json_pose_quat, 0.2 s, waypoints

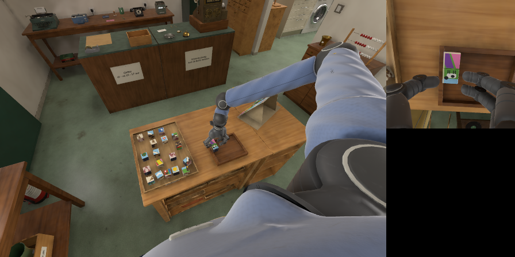R 578 -449 79, 1 0 -100, -10 -99 0, 44, tips 0 -34 159, 15 33 160, -15 33 161. Base. Head -28 50. Camera 124 -46 959, 56 -30 -77, -47 -88 0
{"arm": {"position": [0.578, -0.449, 0.079], "rotation": [0.001, -0.999, 0.052, -0.003], "gripper": 0.044, "thumb": [0.000, -0.034, 0.159], "index": [0.015, 0.033, 0.160], "middle": [-0.015, 0.033, 0.161]}, "base": [0.000, 0.000, 0.000], "head": [-0.488, 0.874]}

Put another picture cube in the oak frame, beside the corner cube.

{"arm": {"position": [0.581, -0.431, 0.095], "rotation": [0.001, -0.999, 0.053, -0.001], "gripper": 0.045, "middle": [-0.015, 0.033, 0.160]}, "head": [-0.487, 0.874]}
